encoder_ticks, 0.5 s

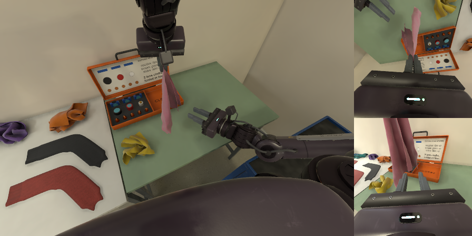R joints 70 90 -125 134 34 0 -126, 436 -183 192, 80 57 -17, 58 -81 0, 29. L joints 135 -1 -104 83 -75 27 166, 498 -85 386, 34 -5 -94, 17 99 0, 2. Torso joints 739. Base. Head -16 54. Camera 124 -23 640, 56 -16 -81, -27 -96 0
2843,3074,625,3571,2434,2049,619,29,3582,2041,866,2994,1190,2354,3932,2,739,0,0,2048,1867,2667

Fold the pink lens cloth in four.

2843,3074,625,3571,2434,2049,619,29,3582,2041,865,2994,1190,2354,3932,0,739,0,0,2048,1866,2667
